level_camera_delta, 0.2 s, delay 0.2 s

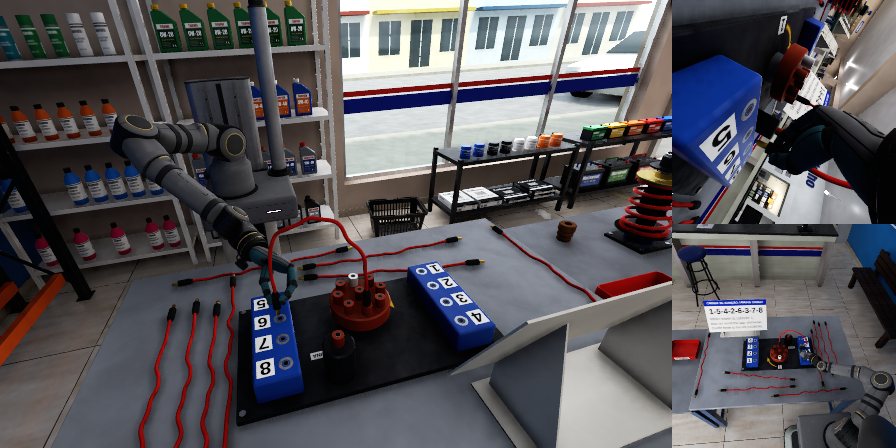R -134 424 476, 7 41 -91, 100 0 8, 10, tips 11 26 104, 16 48 105, 3 48 105. Base. Camera 531, -2 48 88, 100 5 0

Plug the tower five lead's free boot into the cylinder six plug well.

R502511499512502499490t501520492i500487495m501492496
